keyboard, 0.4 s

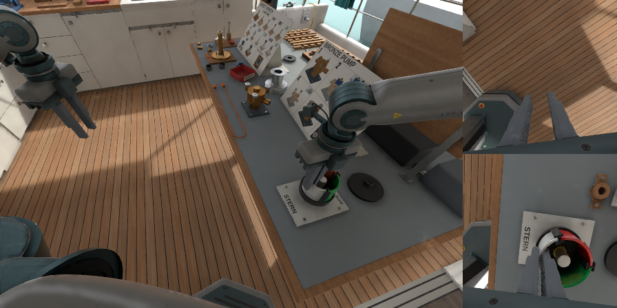R 217 474 294, 1 100 0, 96 0 28, 6. L -423 391 427, 1 100 0, 14 0 99, 29. Base. Camera 579, 0 76 65, 100 0 0

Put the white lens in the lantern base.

R> d1 r1 z23
